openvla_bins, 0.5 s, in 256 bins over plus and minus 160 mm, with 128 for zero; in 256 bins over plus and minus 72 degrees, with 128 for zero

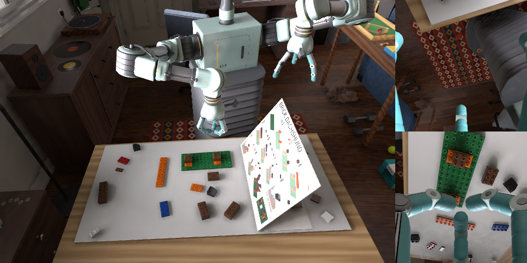R 63 0 1030, 5 73 68, -23 67 -70, 14, tips 0 -15 133, 13 7 133, -13 7 133. L 388 -243 1038, 5 73 68, -96 22 -16, 142, tips 0 82 147, 71 -41 147, -71 -41 147. Base. Camera 906, -5 -73 -68

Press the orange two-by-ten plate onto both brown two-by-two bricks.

52 174 149 131 170 167 92 128 118 129 137 133 130 119 133 130 127 128 128 128 128 128 255 128 128 128 128 128 128 128 128 128 128 128 128
